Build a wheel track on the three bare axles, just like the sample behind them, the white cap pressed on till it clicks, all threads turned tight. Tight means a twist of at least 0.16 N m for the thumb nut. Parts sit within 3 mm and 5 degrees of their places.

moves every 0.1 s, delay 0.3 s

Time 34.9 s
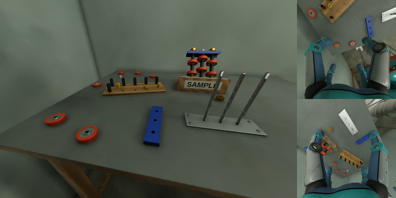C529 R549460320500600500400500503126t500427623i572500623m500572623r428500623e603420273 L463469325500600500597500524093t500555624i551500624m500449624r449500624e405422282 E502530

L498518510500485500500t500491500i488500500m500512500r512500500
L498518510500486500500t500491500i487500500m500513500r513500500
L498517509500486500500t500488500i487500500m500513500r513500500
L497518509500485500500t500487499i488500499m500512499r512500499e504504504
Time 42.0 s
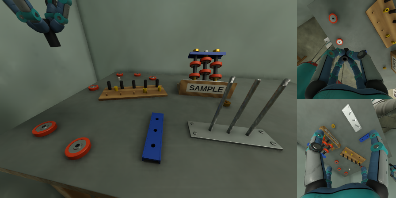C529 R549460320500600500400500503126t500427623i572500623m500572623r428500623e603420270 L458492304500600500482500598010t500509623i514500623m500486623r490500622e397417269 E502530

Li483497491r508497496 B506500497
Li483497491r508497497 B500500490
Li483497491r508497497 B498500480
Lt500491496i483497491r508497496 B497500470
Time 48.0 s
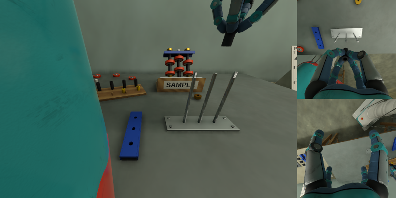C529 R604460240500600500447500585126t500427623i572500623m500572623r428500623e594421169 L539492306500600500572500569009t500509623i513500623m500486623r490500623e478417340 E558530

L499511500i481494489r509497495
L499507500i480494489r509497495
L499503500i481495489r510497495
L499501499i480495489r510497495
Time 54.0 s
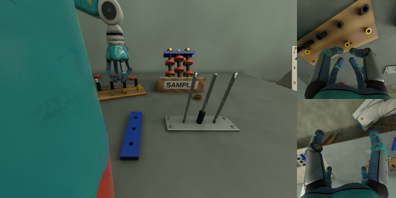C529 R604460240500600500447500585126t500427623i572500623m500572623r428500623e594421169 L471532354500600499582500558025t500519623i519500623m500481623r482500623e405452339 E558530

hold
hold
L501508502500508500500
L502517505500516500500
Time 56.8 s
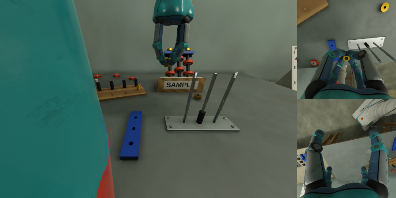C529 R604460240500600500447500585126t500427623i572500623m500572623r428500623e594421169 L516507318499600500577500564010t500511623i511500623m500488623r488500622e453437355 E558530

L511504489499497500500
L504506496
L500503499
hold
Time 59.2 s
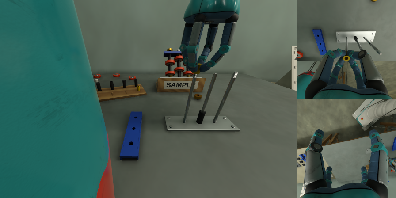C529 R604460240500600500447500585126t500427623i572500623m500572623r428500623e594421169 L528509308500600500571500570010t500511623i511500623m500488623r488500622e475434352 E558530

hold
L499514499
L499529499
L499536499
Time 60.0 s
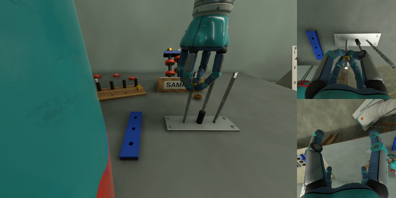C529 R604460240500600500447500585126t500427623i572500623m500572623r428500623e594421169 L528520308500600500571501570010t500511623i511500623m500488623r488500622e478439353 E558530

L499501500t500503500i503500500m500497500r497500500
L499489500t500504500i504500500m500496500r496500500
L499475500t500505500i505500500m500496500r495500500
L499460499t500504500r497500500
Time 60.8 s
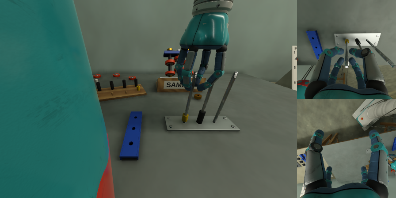C529 R604460240500600500447500585126t500427623i572500623m500572623r428500623e594421169 L528517308500600500571500570023t500518623i518500623m500482623r482500623e478439353 E558530

L478493541t500516500i516500500m500484500r483500500e453504507
L471506551
L469513555
L469516556
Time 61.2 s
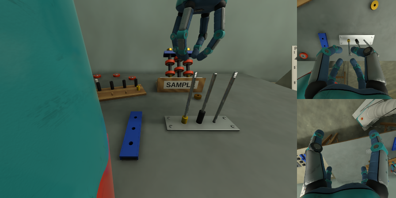C529 R604460240500600500447500585126t500427623i572500623m500572623r428500623e594421169 L525504313500600500571500570033t500523623i523500623m500477623r478500623e466433353 E558530

L470518555
L470519555
L470519556
L469519556
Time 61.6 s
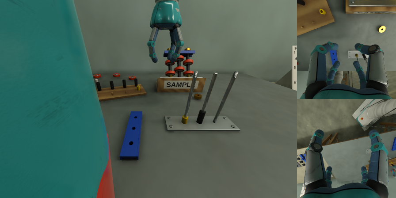C529 R604460240500600500447500585126t500427623i572500623m500572623r428500623e594421169 L511510339500600499571501570057t500536623i535500623m500465623r464500623e444440355 E558530

L469519555
L470520555
L470520555
L470519556
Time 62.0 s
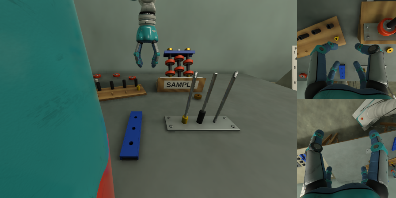C529 R604460240500600500447500585126t500427623i572500623m500572623r428500623e594421169 L498518364500600499571501570057t500536623i536500623m500465623r464500623e430445353 E558530

L470518555e506501503
L471518552e511503506
L474516549501500499500e514507508
L478514540
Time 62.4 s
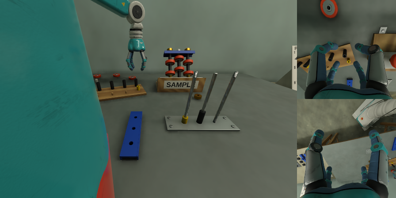C529 R604460240500600500447500585126t500427623i572500623m500572623r428500623e594421169 L485527388500600499571501570057t500536623i536500623m500465623r464500623e426448352 E558530

L484509530
L491504515
hold
L500498500
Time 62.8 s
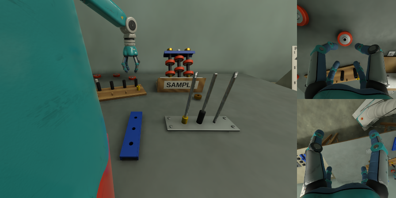C529 R604460240500600500447500585126t500427623i572500623m500572623r428500623e594421169 L474535407500600499571500571057t500536623i536500623m500465623r464500623e432451355 E558530

hold
L500501501
L501514504
L503526507t500496500i496500500m500504500r503500500
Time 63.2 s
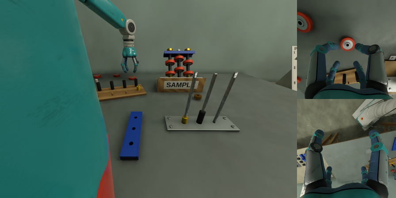C529 R604460240500600500447500585126t500427623i572500623m500572623r428500623e594421169 L473535409500600500571500570057t500536623i536500623m500465623r464500623e434452356 E558530

L502528505t500495500i495500500r504500500
L501523502t500495500i495500500m500504500
L499512500t500495500i495500500m500504500r504500500
L499503499t500495500i495500500m500504500r504500500
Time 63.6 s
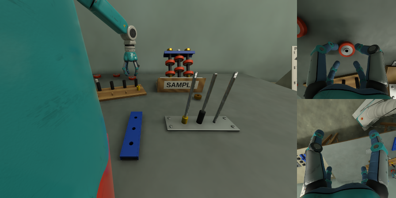C529 R604460240500600500447500585126t500427623i572500623m500572623r428500623e594421169 L474543411500600500571500570054t500534623i534500623m500466623r465500623e437454358 E558530

Lt500495500i495500500m500504500r504500500
L500497499t500499500i495500500m500499500r504500500
L501487497t500499499i499500499m500501500r500500501
L503475493t500493498i491500497m500509498r507500498
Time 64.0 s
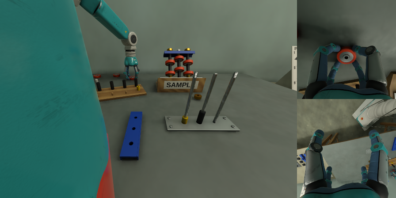C529 R604460240500600500447500585126t500427623i572500623m500572623r428500623e594421169 L474548412500600500571500570044t500528623i528500623m500470623r470500623e440458359 E558530

L509467482t500488495i484500493m500517494r515500494
L515465469t500485494i480500492m500521492r520500492
L521467458
L524472451
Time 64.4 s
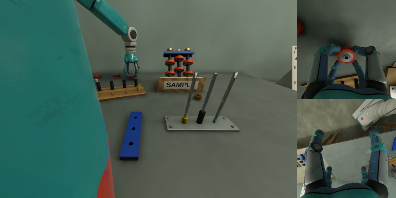C529 R604460240500600500447500585126t500427623i572500623m500572623r428500623e594421169 L475543410500600500571500570043t500527623i527500623m500470623r470500623e437455358 E558530

L526477447
L527479446
L527480446
L527481445e507492500
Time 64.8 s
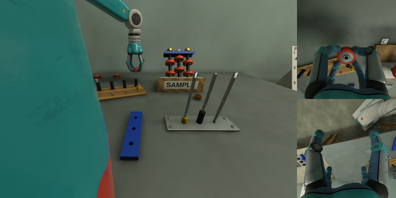C529 R604460240500600500447500585126t500427623i572500623m500572623r428500623e594421169 L485529391500600501571499570041t500526623i526500623m500472623r472500622e429449354 E558530

L527481445
L528480446
L527482446
L527481446
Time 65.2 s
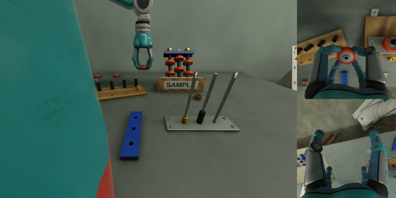C529 R604460240500600500447500585126t500427623i572500623m500572623r428500623e594421169 L497521368500600501571499570041t500526623i526500623m500472623r472500622e428446352 E558530

L527481446
L527481446
L527482446e545483500
L527482447e548481496
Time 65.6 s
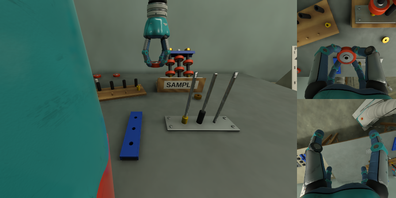C529 R604460240500600500447500585126t500427623i572500623m500572623r428500623e594421169 L509513345500600500571499570041t500526623i526500623m500472623r472500622e437443354 E558530

L525485450e548483493
L522490455e545487491
L517496466
L512501476500500500500
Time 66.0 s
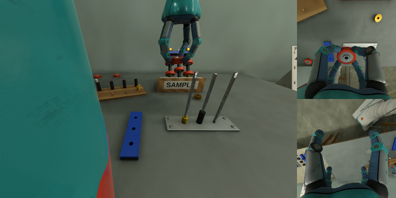C529 R604460240500600500447500585126t500427623i572500623m500572623r428500623e594421169 L521506322500600500571500570041t500526623i526500623m500472623r472500622e455436355 E558530

L506504486
L502505494
L499504498
L499501500
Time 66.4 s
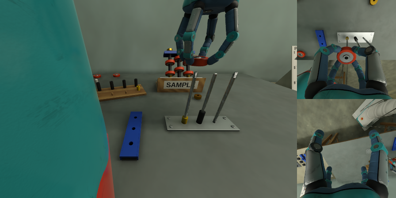C529 R604460240500600500447500585126t500427623i572500623m500572623r428500623e594421169 L527505308500600500571500570041t500526623i526500623m500472623r472500622e472432351 E558530

hold
hold
hold
L499500500
L500501501
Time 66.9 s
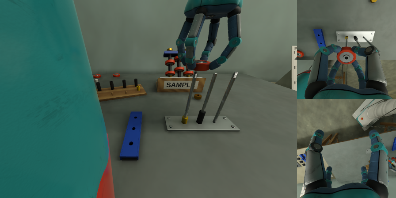C529 R604460240500600500447500585126t500427623i572500623m500572623r428500623e594421169 L528507308500600500571500570041t500526623i526500623m500472623r472500622e474432351 E558530

L500503501
L499504500
L499504499
L499504499
L499503499
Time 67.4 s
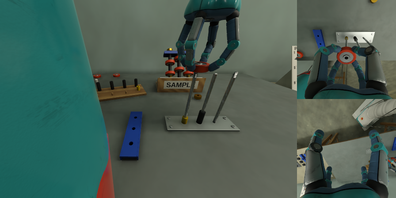C529 R604460240500600500447500585126t500427623i572500623m500572623r428500623e594421169 L528508308500600500571500570041t500526623i526500623m500472623r472500622e474433351 E558530

hold
hold
hold
hold
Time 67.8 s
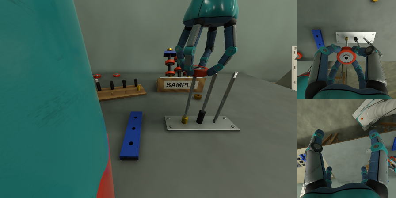C529 R604460240500600500447500585126t500427623i572500623m500572623r428500623e594421169 L528510308500600500571500570041t500526623i526500623m500472623r472500622e475434352 E558530

L500513500
L500527500
L499535500
L499534499t500490497i486500495m499515495r515500495e514515502
L499526499t500497499i495500499m500505499r505500499e511511501
L499516499t500501500i501500500m500499500r499500500
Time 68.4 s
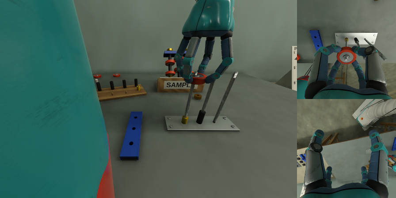C529 R604460240500600500447500585126t500427623i572500623m500572623r428500623e594421169 L528516308500600500571500570041t500526623i526500623m500472623r472500622e477437353 E558530

L499508500t500502500i502500500m500498500r498500500
L499500500t500503500i503500500m500497500r497500500
L499488500t500504500i504500500m500496500r496500500
L499476499t500506500i506500500m500495500r495500500
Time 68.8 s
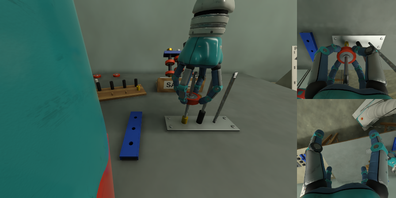C529 R604460240500600500447500585126t500427623i572500623m500572623r428500623e594421169 L528528308500600500571500570043t500527623i527500623m500471623r471500623e482442353 E558530

L500463499t500505500r497500500
L499454500i504500500m500498500r498500500
L497453503500498500500
L493459508500497500500t500495500i495500500m500504500r504500500e476483497
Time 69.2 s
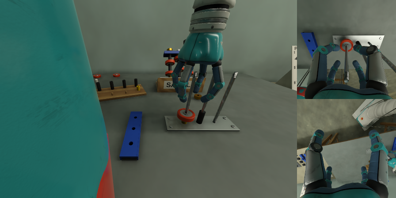C529 R604460240500600500447500585126t500427623i572500623m500572623r428500623e594421169 L528524308500600500571500570052t500532623i532500623m500466623r467500623e480440353 E558530

L485475521500496500500t500488500i488500500m500512500r512500500e466492502
L476492533500494500500t500488500i488500500m500512500
L468508542500492500500t500489500i489500500m500512500r512500500
L465519547500491501500t500496498i494500498m500506498r505500498
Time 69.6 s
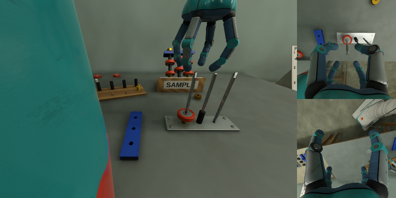C529 R604460240500600500447500585126t500427623i572500623m500572623r428500623e594421169 L527506310500600500569500572055t500534623i534500623m500465623r466500623e471432352 E558530

L465526547500491501500t500497500i497500500m500503500r502500500
L467528546500492500500t500497499i496500499m500504499r504500499
L467529546500492500500t500492497i489500496m500511496r511500496
L467530545501491500500t500499500i499500500m500501500r501500500
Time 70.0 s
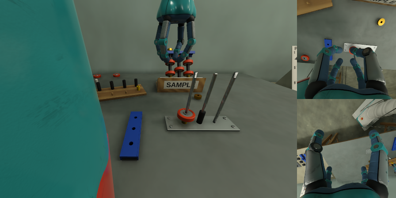C529 R604460240500600500447500585126t500427623i572500623m500572623r428500623e594421169 L515508327500600500561500579029t500520623i521500623m500478623r478500623e450437355 E558530

L469529542501491500500t500496499i494500498m500506498r505500498
L471526539500492500500t500504502i504500502m500496502r496500502
L476521532500494500500i504500502r497500502
L483515524501496500500m500496502
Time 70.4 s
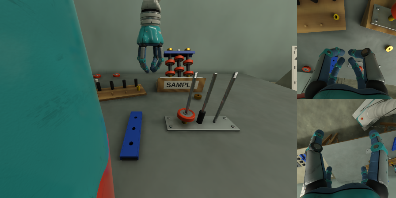C529 R604460240500600500447500585126t500427623i572500623m500572623r428500623e594421169 L500521347500600500551500586017t500515621i515500621m500485621r485500621e432445354 E558530

L491508512
L497501504
hold
hold
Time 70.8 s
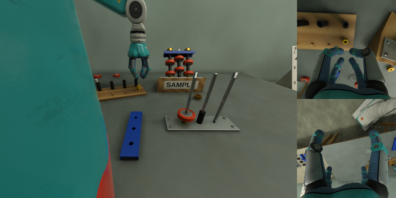C529 R604460240500600500447500585126t500427623i572500623m500572623r428500623e594421169 L490531361500600500542500591023t500519623i518500623m500482623r481500623e425448351 E558530

L500499499
hold
L500499499
L500499499
hold
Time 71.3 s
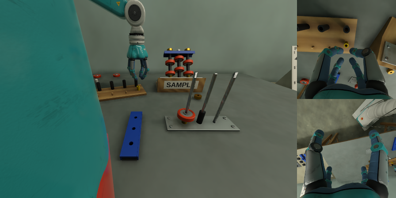C529 R604460240500600500447500585126t500427623i572500623m500572623r428500623e594421169 L489532362500600500542500591024t500519623i519500623m500481623r481500623e424448351 E558530

L500499499
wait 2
L498508502
L496518504
L497523504
L498523502t500496500i496500500m500504500r504500500e510500505
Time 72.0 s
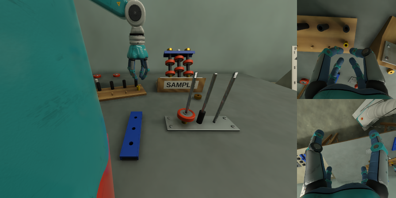C529 R604460240500600500447500585126t500427623i572500623m500572623r428500623e594421169 L490532362500600500542500591024t500519623i519500623m500481623r481500623e425448351 E558530

L499519500i495500500m500505500
L500512500t500495500i495500500m500505500r505500500
L499506500t500495500i495500500m500505500r505500500
L499501500t500495500i495500500m500505500r505500500
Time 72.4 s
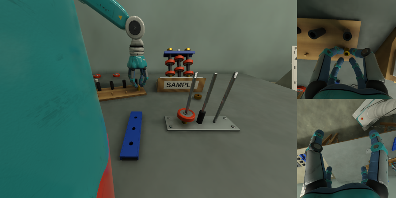C529 R604460240500600500447500585126t500427623i572500623m500572623r428500623e594421169 L489542363500600500542500591021t500517623i518500623m500483623r482500623e428449353 E558530

Lt500501500i494500500m500501500r505500500
L500497499t500497498i494500497m500506497r505500497
L500486499t500491495i487500492m500513492r512500493
L503472497500501500500t500486492i481500487m500519488r519500488
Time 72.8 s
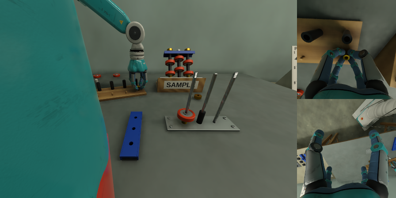C529 R604460240500600500447500585126t500427623i572500623m500572623r428500623e594421169 L489545363500600500542500591013t500513624i513500624m500486624r487500624e430449354 E558530

L513461488500503500500i481500488m500519489
L525457477500506500500i482500489
L535461468500507500500r519500488
L542466462500507500500
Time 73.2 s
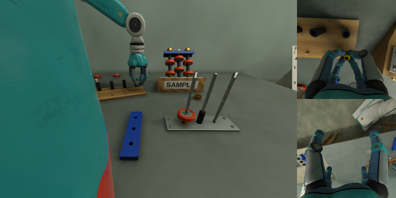C529 R604460240500600500447500585126t500427623i572500623m500572623r428500623e594421169 L490537362500600500543500590010t500512622i511500623m500488622r487500623e428448353 E558530

L545471458500507500500
L547474456500507500500e552484506
L547476456499507500500e557482501
L547476457499507500500e559483496
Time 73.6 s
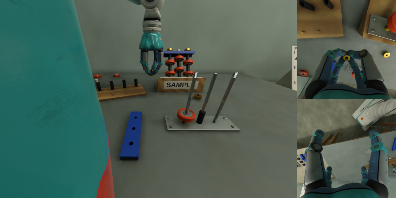C529 R604460240500600500447500585126t500427623i572500623m500572623r428500623e594421169 L506521348500600500552500586010t500512622i511500623m500489622r488500622e435445355 E558530

L547476457500508500500e558485492
L547477457500508499500e557486487
L544479459500507499500e554488483
L541483462500506500500e549491481
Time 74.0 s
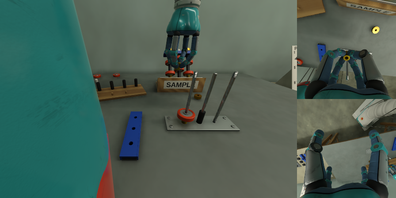C529 R604460240500600500447500585126t500427623i572500623m500572623r428500623e594421169 L526511329500600500561500579010t500512622i511500623m500489622r488500622e459438356 E558530

L533491469500505500500e540496483
L524498477e529500487
L513503488499502499500e516502493
L505505495
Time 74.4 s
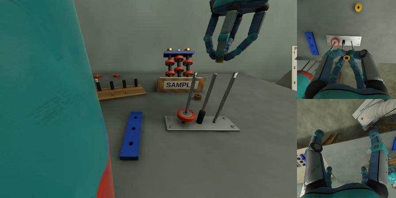C529 R604460240500600500447500585126t500427623i572500623m500572623r428500623e594420169 L545504312500600500569500573010t500512622i511500623m500489622r488500622e482432349 E558530

L500504499
hold
hold
hold
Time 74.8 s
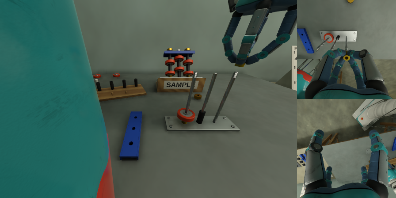C529 R604460240500600500447500585126t500427623i572500623m500572623r428500623e594421169 L550505307500600500571500571010t500512622i511500623m500489622r488500622e491433345 E558530

hold
hold
L498498500
hold
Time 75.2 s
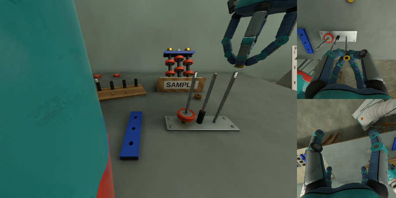C529 R604460240500600500447500585126t500427623i572500623m500572623r428500623e594421169 L550506308500600499570500571010t500512622i511500623m500489622r488500622e491433345 E558530

hold
hold
hold
L500501499
L500503499
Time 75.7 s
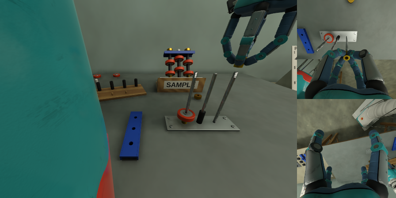C529 R604460240500600500447500585126t500427623i572500623m500572623r428500623e594421169 L550506308500600499570500571010t500512622i511500623m500489622r488500622e491433345 E558530

L500504500
L499504500i482501489m499517490r518501489
L499504499i482501489m499517490r518501489
L499504499i482501489m499517490r518501489
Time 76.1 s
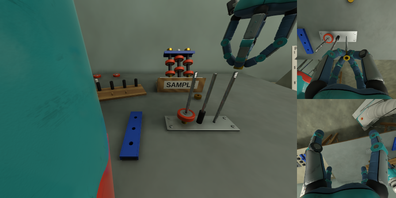C529 R604460240500600500447500585126t500427623i572500623m500572623r428500623e594421169 L550507308500600500570500571010t500512622i511500623m500489622r488500622e491433345 E558530

L499504499i482501489m499517490r518501489
Li482501489m499517490r518501489
Li482501489m499517490r518501489
Li482501489m499517490r518501489
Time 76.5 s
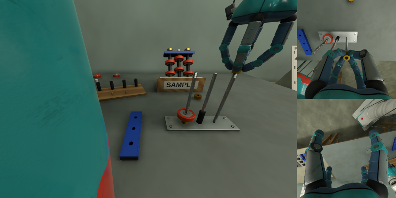C529 R604460240500600500447500585126t500427623i572500623m500572623r428500623e594421169 L550509308500600500570500571010t500512622i511500623m500488622r488500622e492434346 E558530

Li482502489m499517490r518501489
L500503500i482502489m499517490r518502489
L499517500i482502489m499517490r518502489
L499530500i482502489m499517490r518502489
L499536499i482502489m499517490r518502489
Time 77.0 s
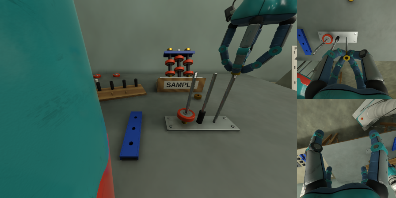C529 R604460240500600500447500585126t500427623i572500623m500572623r428500623e594421169 L550510308500600500570500571010t500512622i511500623m500488622r488500622e492435346 E558530

L499534499t500492496i488501493m499512494r512501493
L499525499t500498499i497500499m500503499r503500499
L499514500t500501500i501500500m500499500r499500500
L499506500t500502500i502500500m500498500r498500500
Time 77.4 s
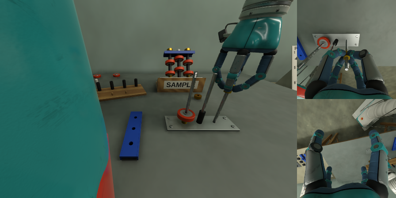C529 R604460240500600500447500585126t500427623i572500623m500572623r428500623e594421169 L550523308500600500571500571010t500512622i511500623m500488622r488500622e495440346 E558530

L499498500t500503499i503500499m500497499r497500499
L499486499t500504499i503500499m500497499r497500499
L500472499t500503500i503500500m500497500r497500500
L500459500i504500501m500497501
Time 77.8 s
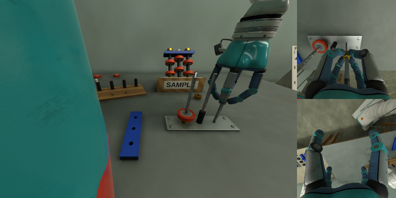C529 R604460240500600500447500585126t500427623i572500623m500572623r428500623e594421169 L550529308500600500571500571015t500514623i514500623m500486623r486500623e497444347 E558530

L498452501t500501501m500497501r498500501e486475497
L495453504501499500500t500501501
L490462511501498500500t500507500i507500500m500493500r493500500
L478479523500497500500t500515500i515500500m500485500r485500500
